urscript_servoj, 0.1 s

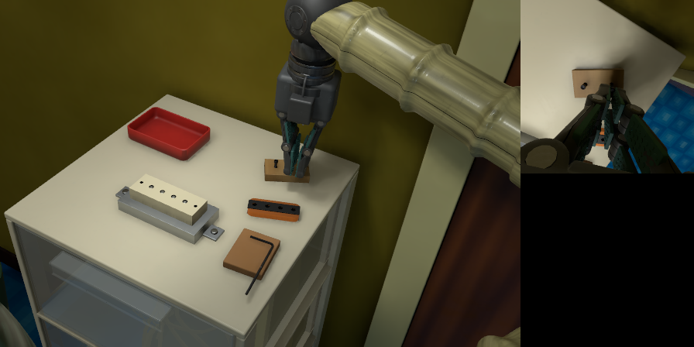R joints 109 39 89 109 -72 -95 -121, 661 -83 929, 0 0 -100, 21 -98 0, 5. Torso joints 415. Camera 15 -325 1446, 71 33 -63, 47 -88 7
servoj([1.9100, 0.6842, 1.5496, 1.9091, -1.2554, -1.6657, -2.1112])
rq_move(243)
set_torso([0.415])

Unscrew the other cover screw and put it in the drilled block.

servoj([1.9062, 0.6844, 1.5443, 1.9121, -1.2604, -1.6579, -2.1107])
rq_move(255)
